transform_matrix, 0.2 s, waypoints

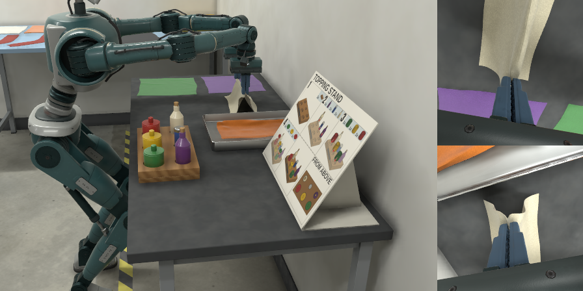R 598 -106 899, 1 1 -100, -100 6 -1, 2. L 610 96 898, -1 0 -100, -100 5 1, 2. Base. Camera 221 -1770 1448, 15 90 -41, 99 -16 1
right matrix: -0.063 -0.998 0.007 0.598 -0.998 0.063 0.013 -0.106 -0.013 -0.006 -1.000 0.899; gripper: 0.002
left matrix: -0.052 -0.999 -0.012 0.610 -0.999 0.052 -0.005 0.096 0.005 0.012 -1.000 0.898; gripper: 0.002
base: 0.000 0.000 0.000

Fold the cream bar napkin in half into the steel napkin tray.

right matrix: -0.064 -0.998 0.002 0.590 -0.998 0.064 0.010 -0.107 -0.010 -0.002 -1.000 0.929; gripper: 0.003
left matrix: -0.051 -0.999 -0.015 0.602 -0.999 0.051 -0.001 0.098 0.002 0.015 -1.000 0.928; gripper: 0.003
